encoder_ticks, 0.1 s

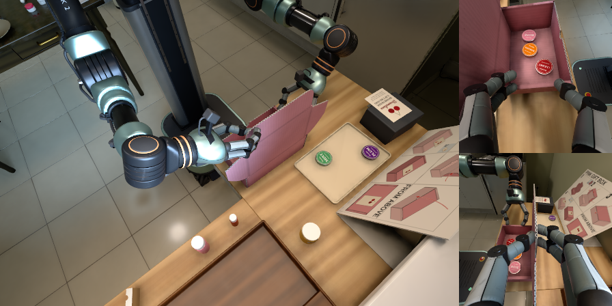R joints 35 8 68 71 -94 4, 610 -92 269, 7 90 -44, 99 -2 13, 0, tips 0 -7 144, 12 8 146, -12 7 146. L joints 22 4 70 46 -92 -9, 534 110 96, 0 -68 -74, -99 12 -10, 60, tips 0 39 146, 12 -38 147, -12 -38 147. Torso joints 726. Base. Camera 858 -267 731, -45 21 -87, 58 80 -11
2446,2138,2817,2856,978,2088,0,0,-7,144,12,8,146,-12,7,146,2295,2092,2846,2574,997,1948,60,0,39,146,12,-38,147,-12,-38,147,726,0,0,2048

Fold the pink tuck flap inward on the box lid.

2403,2144,2879,2865,1013,2016,0,0,20,126,12,-15,134,-12,-15,134,2291,2091,2845,2571,1006,1942,61,0,39,146,12,-38,147,-12,-38,147,726,0,0,2048
